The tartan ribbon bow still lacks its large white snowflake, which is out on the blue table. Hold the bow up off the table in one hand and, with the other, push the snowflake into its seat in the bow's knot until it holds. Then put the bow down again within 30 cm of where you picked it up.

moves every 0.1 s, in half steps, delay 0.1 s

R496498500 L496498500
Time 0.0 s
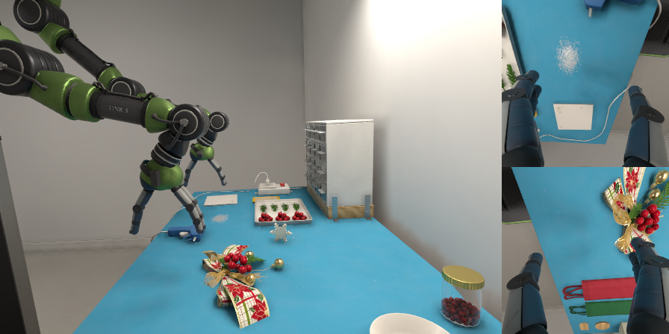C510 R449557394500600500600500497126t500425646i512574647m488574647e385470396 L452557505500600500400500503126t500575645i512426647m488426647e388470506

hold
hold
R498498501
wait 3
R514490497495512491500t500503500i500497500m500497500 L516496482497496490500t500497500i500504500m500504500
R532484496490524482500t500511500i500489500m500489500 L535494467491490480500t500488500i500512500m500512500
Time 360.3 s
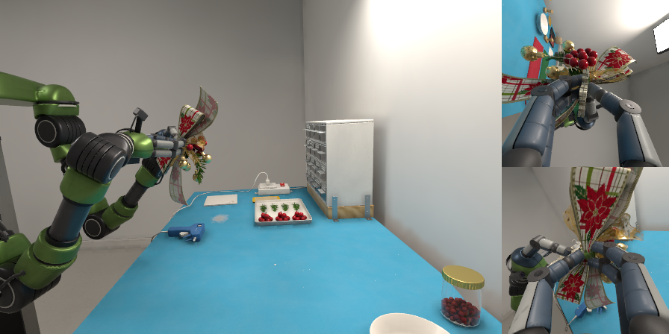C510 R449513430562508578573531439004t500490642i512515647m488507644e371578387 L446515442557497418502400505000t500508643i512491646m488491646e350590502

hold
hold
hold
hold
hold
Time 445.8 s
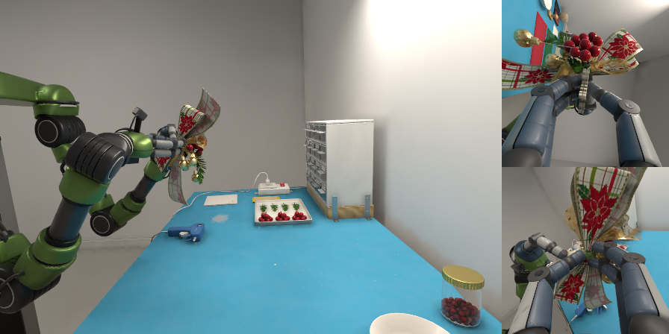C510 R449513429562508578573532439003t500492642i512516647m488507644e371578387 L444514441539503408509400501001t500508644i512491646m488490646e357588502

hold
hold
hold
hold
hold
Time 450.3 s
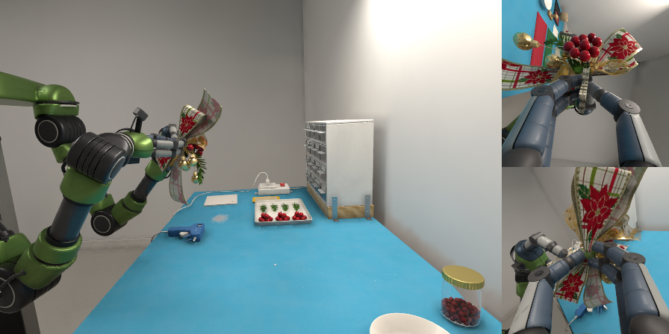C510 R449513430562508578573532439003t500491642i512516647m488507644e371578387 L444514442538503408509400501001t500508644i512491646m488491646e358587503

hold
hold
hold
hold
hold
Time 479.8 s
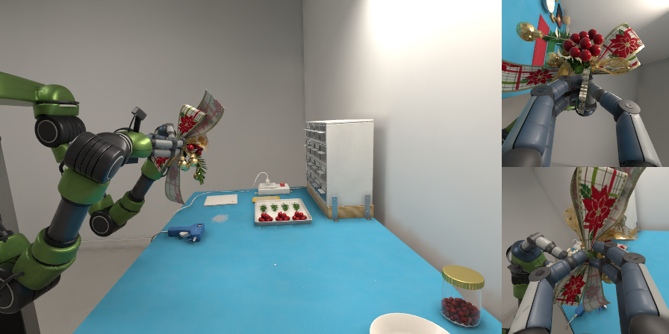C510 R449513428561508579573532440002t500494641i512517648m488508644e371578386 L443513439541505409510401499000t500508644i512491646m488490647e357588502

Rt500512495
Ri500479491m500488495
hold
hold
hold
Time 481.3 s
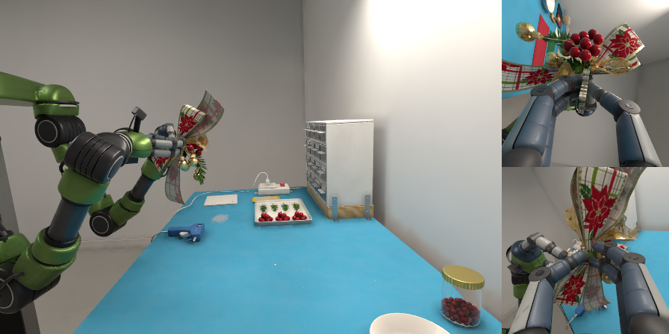C510 R449513428561508579573532440002t500494641i512517648m488508644e371578386 L443513439541505409510401499000t500508644i512491646m488490647e357588502

hold
hold
hold
hold
hold
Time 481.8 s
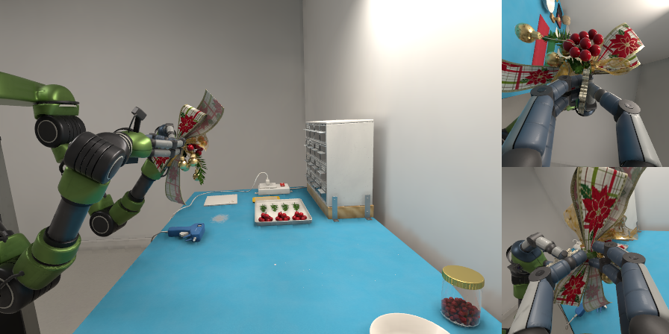C510 R449513428561508579573532440002t500494641i512517648m488508644e371578386 L443513439541505409510401499000t500508644i512491646m488490647e357588502

hold
hold
hold
hold
hold
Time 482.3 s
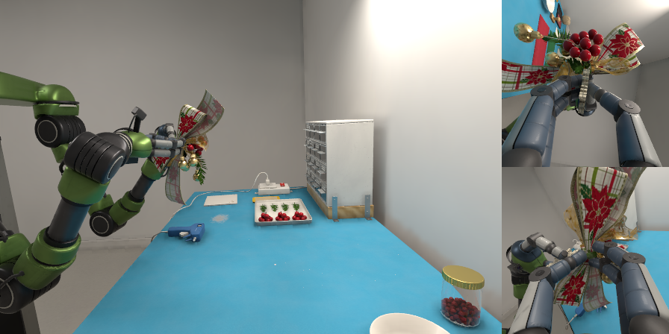C510 R449513428561508579573532440002t500494641i512517648m488508644e371578386 L443513439541505409510401499000t500508644i512491646m488490647e357588502

hold
hold
hold
hold
hold
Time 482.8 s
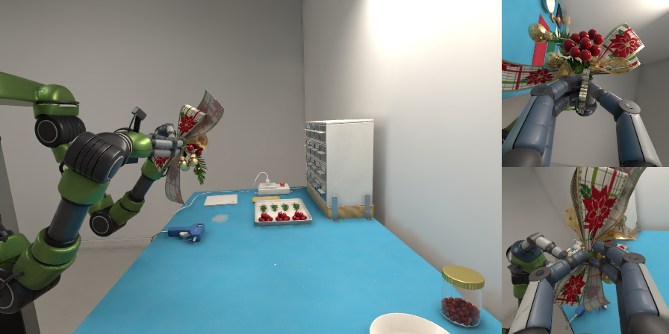C510 R449513428561508579573532440002t500494641i512517648m488508644e371578386 L443513439541505409510401499000t500508644i512491646m488490647e357588502

hold
hold
hold
hold
hold
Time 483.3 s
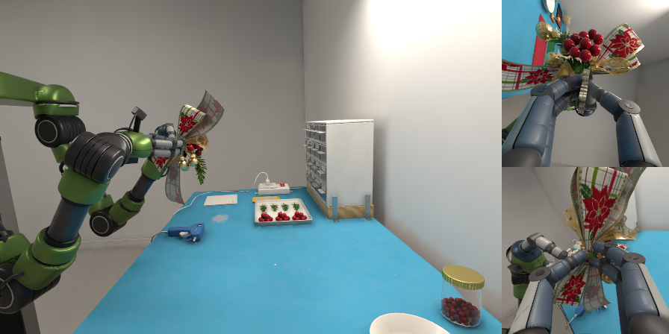C510 R449513428561508579573532440002t500494641i512517648m488508644e371578386 L443513439541505409510401499000t500508644i512491646m488490647e357588502

hold
hold
hold
hold
hold
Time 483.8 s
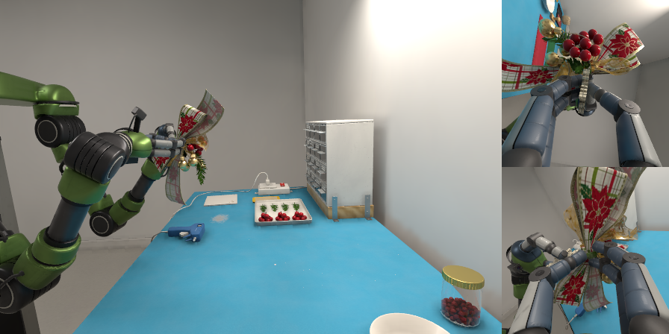C510 R449513428561508579573532440002t500494641i512517648m488508644e371578386 L443513439541505409510401499000t500508644i512491646m488490647e357588502

hold
hold
hold
hold
hold
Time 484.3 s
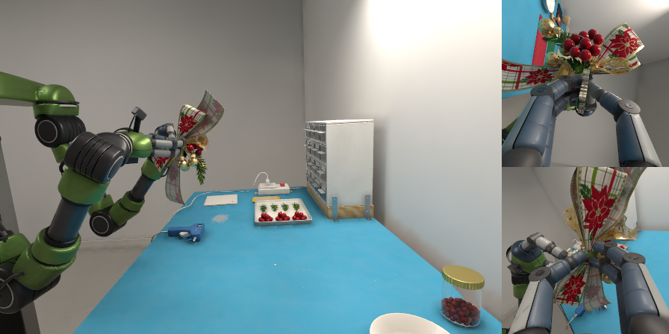C510 R449513428561508579573532440002t500494641i512517648m488508644e371578386 L443513439541505409510401499000t500508644i512491646m488490647e357588502

hold
hold
hold
hold
hold
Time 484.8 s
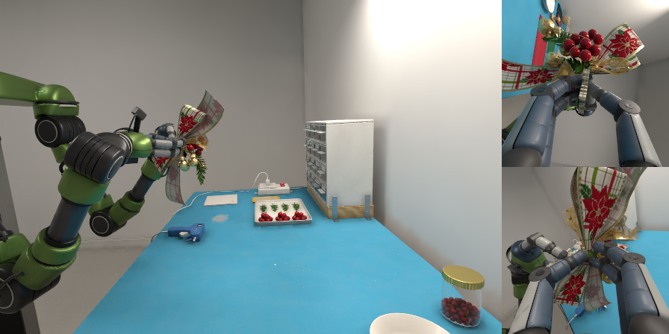C510 R449513428561508579573532440002t500494641i512517648m488508644e371578386 L443513439541505409510401499000t500508644i512491646m488490647e357588502

hold
hold
hold
L494496489
L495496487
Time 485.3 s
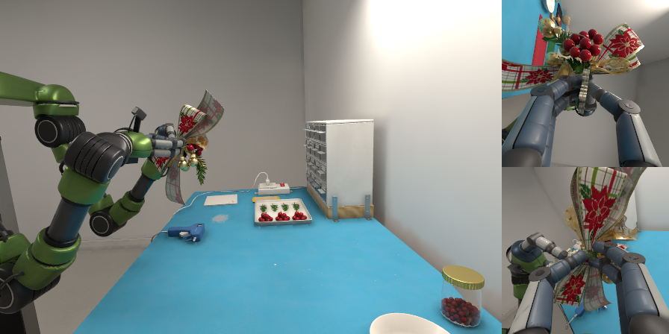C510 R449513428561508579573532440002t500494641i512517648m488508644e371578386 L443513439541505409510401499000t500508644i512491646m488490647e357588502

hold
L495496487
Rt500511495i500480491m500489495 L495496487
L497496486
hold
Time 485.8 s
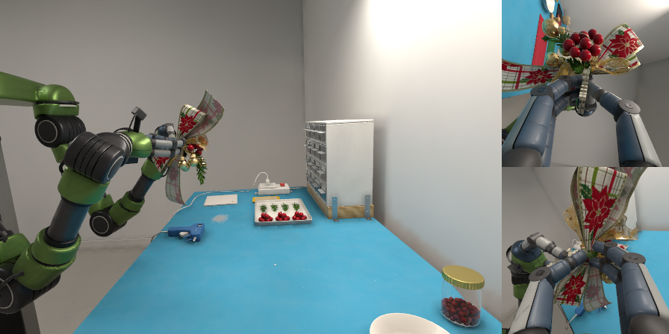C510 R449513428561508578573532440001t500494641i512517648m488508644e371578386 L443513439541505409510401499000t500508644i512491646m488490647e357588502

hold
hold
Rt500512494i500479491m500487495
hold
hold
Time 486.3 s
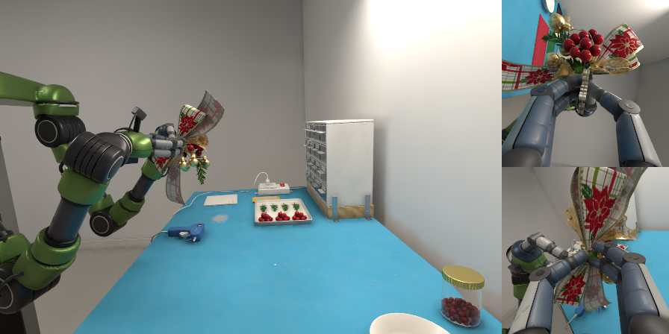C510 R449513428562508578573532440001t500495640i512517648m488509644e371578386 L444513439541505409510401499000t500508644i512491646m488490647e358587501

Rt500512494i500478490
Rt500513494m500486494
hold
hold
hold
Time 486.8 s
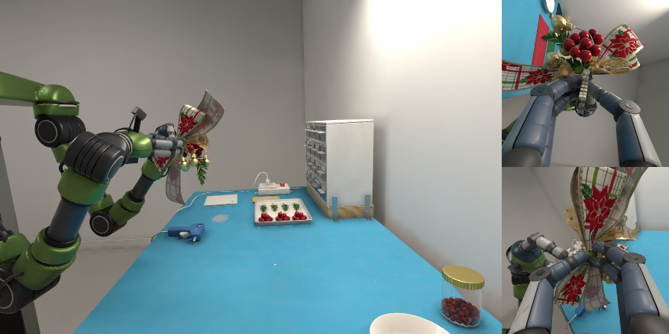C510 R449513428562508578573532439001t500495640i512517647m488509644e371578386 L444513439541505409510401499000t500508644i512491646m488490647e358587501

hold
hold
hold
hold
hold
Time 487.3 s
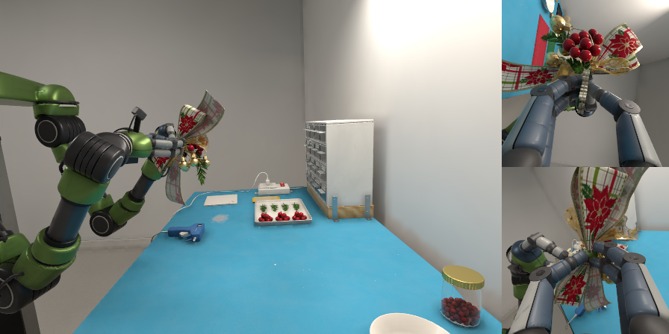C510 R449513428562508578573532439001t500495640i512517647m488509644e371578386 L444513439541505409510401499000t500508644i512491646m488490647e358587501

hold
hold
hold
hold
hold
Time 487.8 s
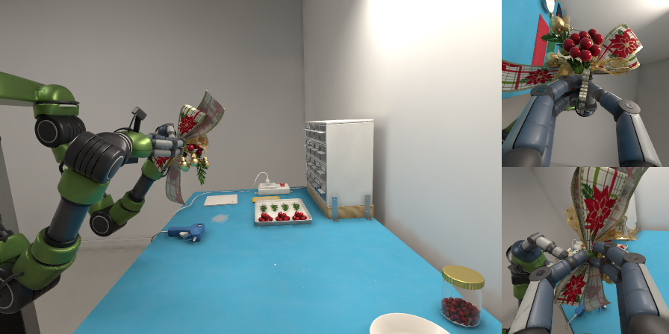C510 R449513428562508578573532439001t500495640i512517647m488509644e371578386 L444513439541505409510401499000t500508644i512491646m488490647e358587501

Rt500512495i500479491m500487495
hold
hold
hold
hold
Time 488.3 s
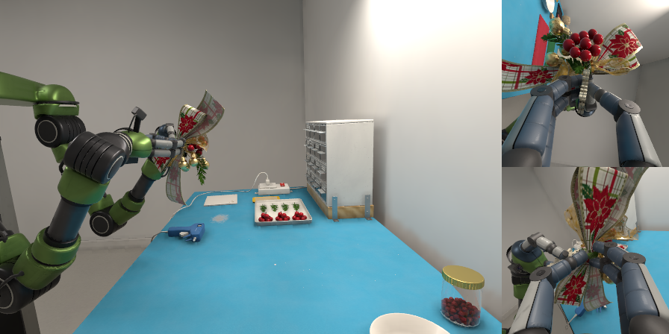C510 R449513428562508578573532439001t500495641i512517647m488509645e371578386 L444513439541505409510401499000t500508644i512491646m488490647e358587501

Rt500510495i500480492m500487495
Rm500488495
hold
hold
hold
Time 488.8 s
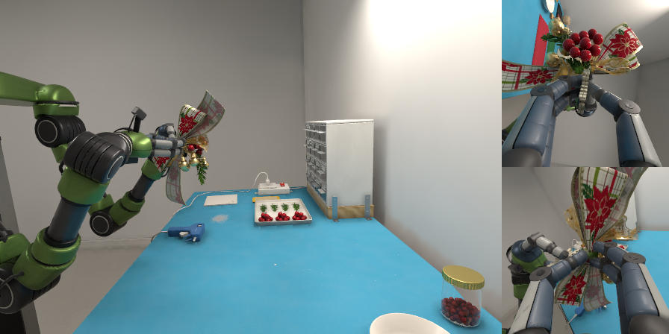C510 R449513428562508578573532439001t500495640i512517648m488509645e371578386 L444513439541505409510401499000t500508644i512491646m488490647e358587501

hold
hold
hold
hold
hold
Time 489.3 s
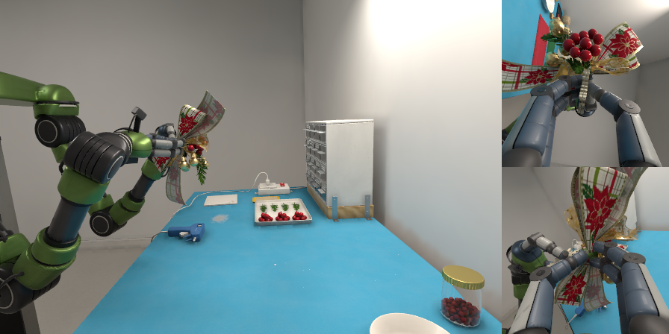C510 R449513428562508578573532439001t500495640i512517648m488509644e371578386 L444513439541505409510401499000t500508644i512491646m488490647e358587501

hold
hold
hold
hold
hold
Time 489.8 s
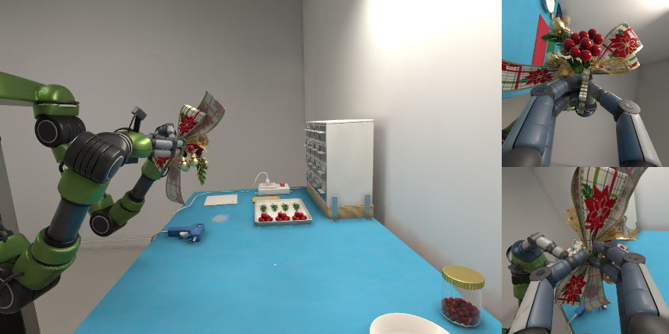C510 R449513428562508578573532439001t500495640i512517648m488509644e371578386 L444513439541505409510401499000t500508644i512491646m488490647e358587501

hold
hold
hold
hold
hold
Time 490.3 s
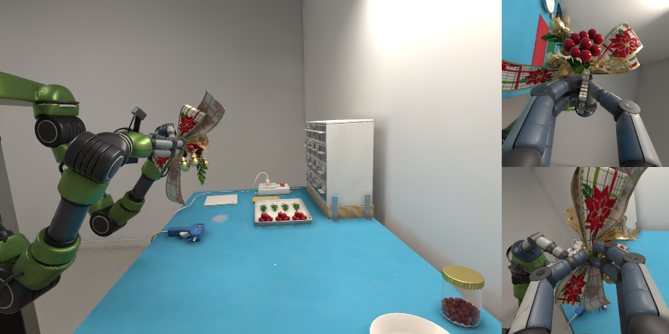C510 R449513428562508578573532439001t500495640i512517648m488509644e371578386 L444513439541505409510401499000t500508644i512491646m488490647e358587501

hold
hold
hold
hold
hold
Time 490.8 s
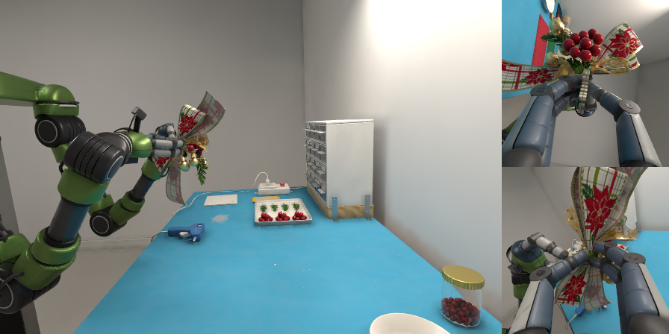C510 R449513428562508578573532439001t500495640i512517648m488509644e371578386 L444513439541505409510401499000t500508644i512491646m488490647e358587501

hold
hold
hold
hold
hold
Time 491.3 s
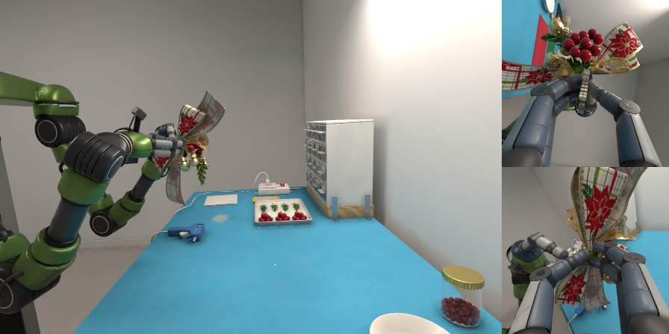C510 R449513428562508578573532439001t500495640i512517648m488509644e371578386 L444513439541505409510401499000t500508644i512491646m488490647e358587501

L494496494
L496496497
L496498502
L497498504
L497498506
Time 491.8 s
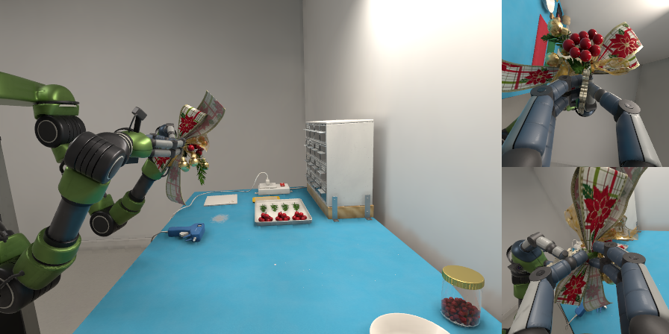C510 R449513429562508578573532439001t500495641i512517648m488509644e371578386 L444513439541505409510401499000t500508644i512491646m488490647e358587502

L498496508
L498496508
L498496508
L498498508
Rt500511495i500483492m500491496
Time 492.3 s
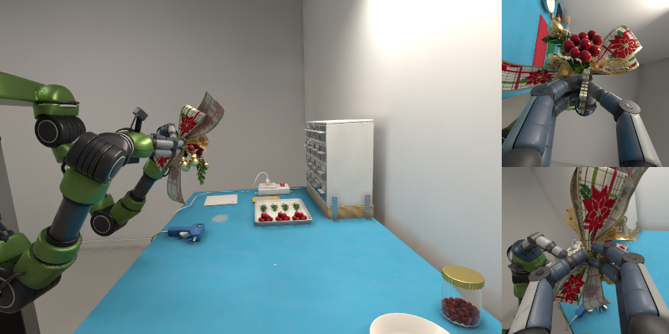C510 R449513430562508578573532439001t500493641i512515647m488507644e371578387 L444513441540505409510401499001t500508644i512491646m488490647e358587502

Ri500484493
Rt500511495
Rm500492497
Rt500511496
hold
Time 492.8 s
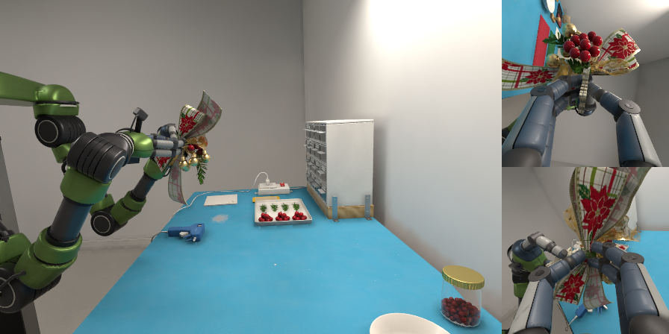C510 R449513430562508578573532439001t500492642i512514647m488507644e371578387 L444514441540505409510401499001t500508644i512491646m488490647e358587502

hold
Rt500510496i500486494
Rt500509496m500493497
Rt500508497i500487495m500494498
Rt500507497i500488495m500495498
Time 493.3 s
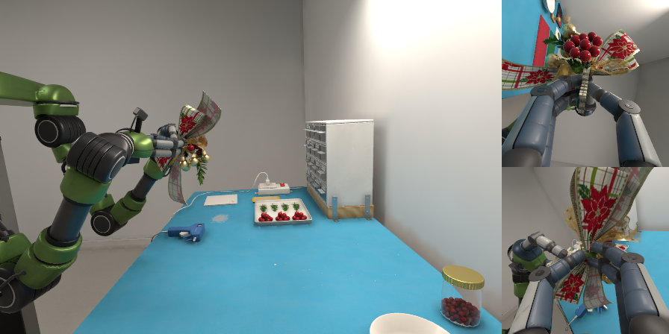C510 R449513430562508578573532439002t500492642i512514647m488507644e371578387 L444514442540505409510401499001t500508644i512491646m488490647e358587502

hold
Rt500506498i500489496m500496499
hold
hold
Rt500505498i500490496 L496496500
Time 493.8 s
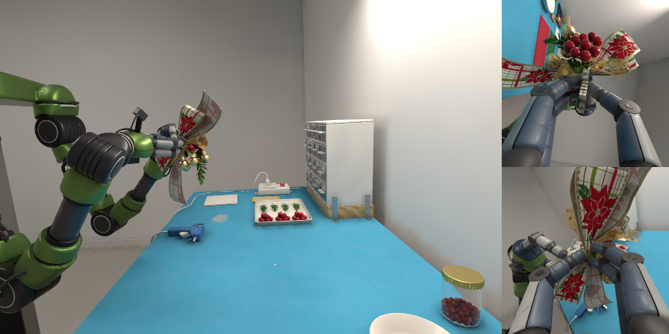C510 R449513430562508578573532439002t500491643i512514647m488507645e371578387 L444514442540505409510401499001t500508644i512491646m488490647e358587503

Rt500504499i500491497m500498499
Rt500503500i500492497
Rm500499500
Rt500503500
Rt500502500i500493497m500501500
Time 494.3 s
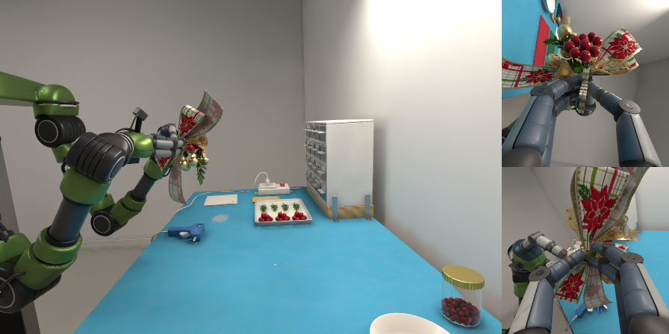C510 R449513430562508578573532439003t500491643i512514648m488507645e371578387 L444513442540505409510401499001t500508644i512490646m488490647e358587503

Rt500501500i500494497m500501500
Rt500500501i500495498
Rt500499501m500502501
Rt500498501
Ri500495498
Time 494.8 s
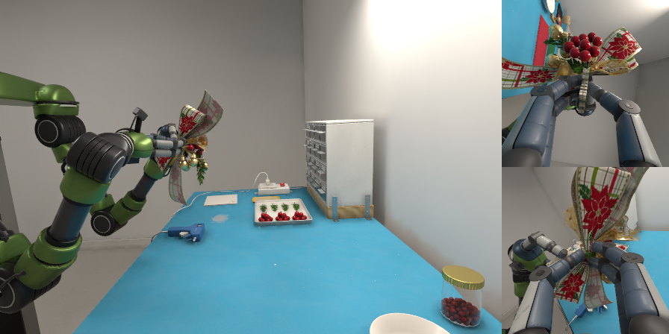C510 R449513430562508578573532439003t500491644i512515648m488507645e371578387 L444513442540505409510401499001t500508644i512490646m488490647e358587503

Ri500496498m500503501
Rt500498501
hold
hold
hold
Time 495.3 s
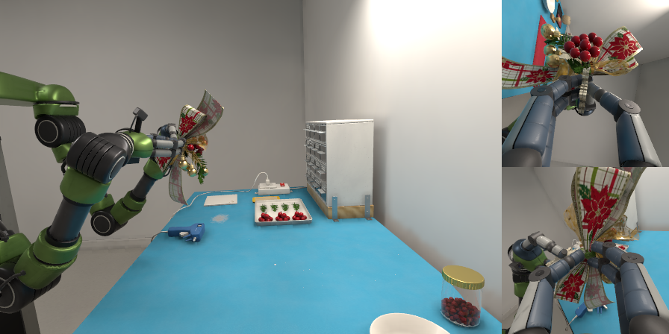C510 R449513430562508578573532439004t500490644i512515648m488507645e371578387 L444513442540505409510401499001t500508644i512490646m488490647e358587503

Rt500499501i500495498m500502501
hold
hold
hold
hold
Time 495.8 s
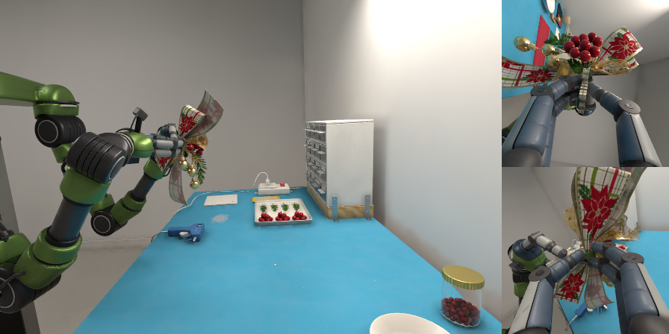C510 R449513430562508578573532439003t500490644i512515647m488507645e371578387 L444513442540505409510401499001t500508644i512490646m488490647e358587503

Ri500496499m500503501
Rt500498501
hold
hold
hold
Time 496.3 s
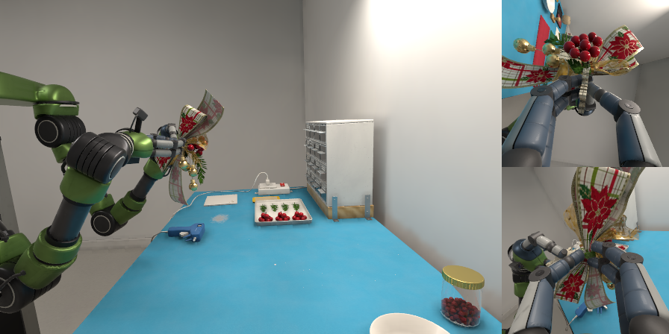C510 R449513430562508578573532439004t500490644i512515648m488507645e371578387 L444513442540505409510401499001t500508644i512490646m488490647e358587503

hold
hold
hold
hold
hold
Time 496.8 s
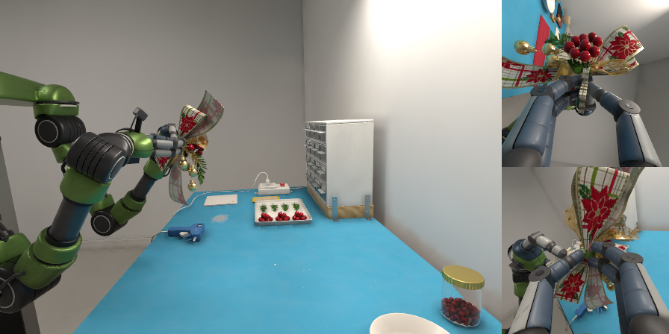C510 R449513429562508578573532439004t500490644i512515648m488507645e371578387 L444513442540505409510401499001t500508644i512490646m488490647e358587503

hold
hold
hold
hold
hold
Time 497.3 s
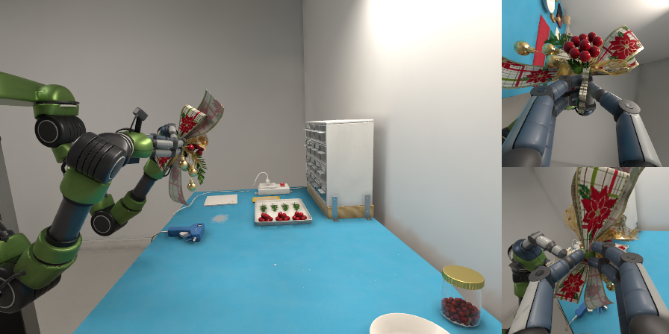C510 R449513429562508578573532439004t500490644i512515648m488507645e371578387 L444513442540505409510401499001t500508644i512490646m488490647e358587503

hold
hold
hold
hold
hold
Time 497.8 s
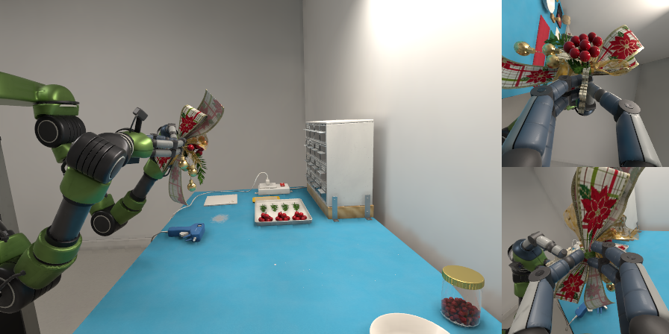C510 R449513429562508578573532439004t500490644i512515648m488507645e371578387 L444513442540505409510401499001t500508644i512490646m488490647e358587503

hold
hold
L498498501
L499498503
hold
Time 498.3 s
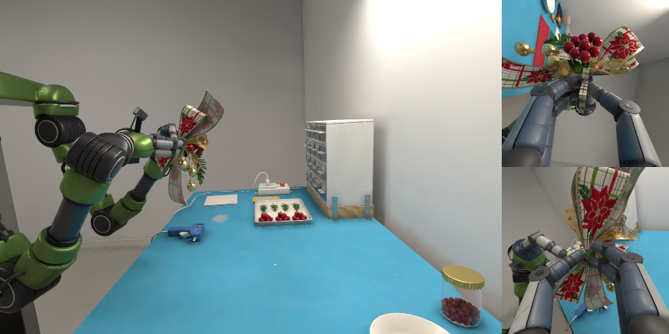C510 R449513429562508578573532439004t500490644i512515648m488507645e371578387 L444513442540505409510401499001t500508644i512490646m488490647e358587503

hold
hold
hold
hold
hold
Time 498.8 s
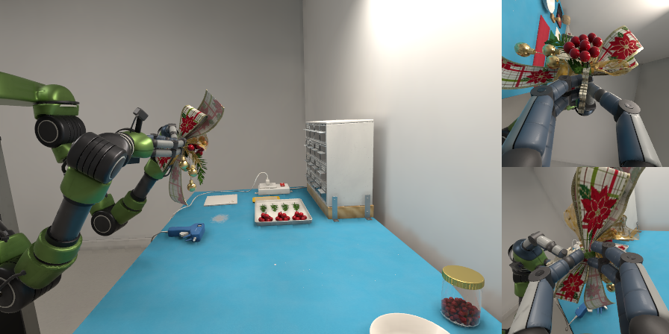C510 R449513430562508578573532439004t500490644i512515648m488507645e371578387 L444514442540505408510401499001t500508644i512490646m488490647e358587503

hold
hold
hold
hold
hold
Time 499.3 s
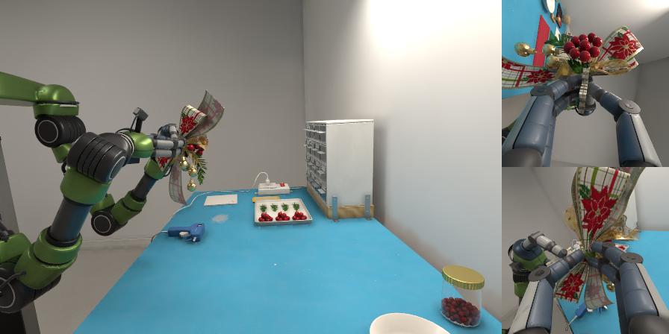C510 R449513430562508578573532439004t500490644i512515648m488507645e371578387 L444514442540505408510401499001t500508644i512490646m488490647e358587503

hold
hold
hold
hold
hold
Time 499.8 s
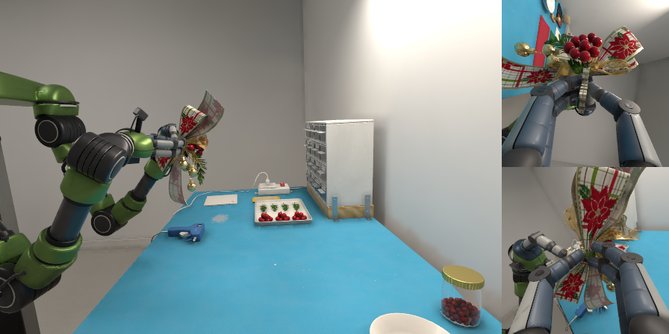C510 R449513430562508578573532439004t500490644i512515648m488507645e371578387 L444514442540505408510401499001t500508644i512490646m488490647e358587503

hold
hold
hold
hold
hold
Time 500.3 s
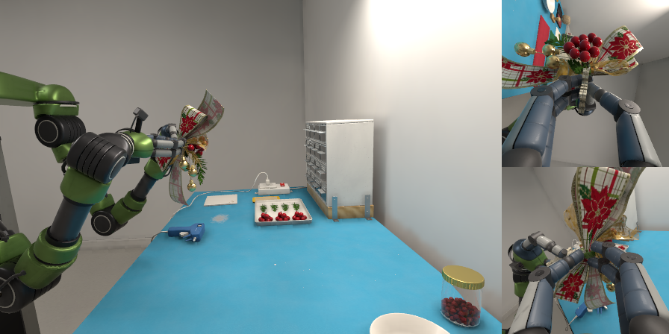C510 R449513430562508578573532439004t500490644i512515648m488507645e371578387 L444514442540505408510401499001t500508644i512490646m488490647e358587503

hold
hold
hold
hold
hold
